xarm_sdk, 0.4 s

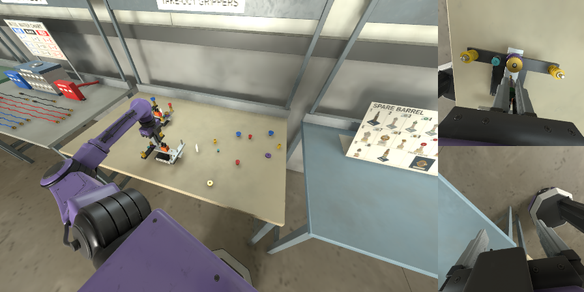R 351 -430 222, 0 0 -100, -97 25 0, 94. L 370 615 104, -1 0 -100, 96 27 0, 13. Base. Head 34 48. Camera 115 44 668, 55 37 -75, 56 -83 0
right.set_servo_cartesian([350.9, -429.9, 221.6, -179.8, -0.1, -104.2])
right.set_gripper_position(850)
left.set_servo_cartesian([369.5, 615.0, 103.8, -179.7, -0.1, 105.8])
left.set_gripper_position(118)
base.move(0.0, 0.0, 0.0)
head.move(34.2, 48.4)

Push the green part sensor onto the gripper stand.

right.set_servo_cartesian([350.7, -430.2, 221.6, -179.8, -0.1, -104.2])
left.set_servo_cartesian([369.0, 615.3, 98.2, -179.9, -0.1, 105.8])
left.set_gripper_position(0)
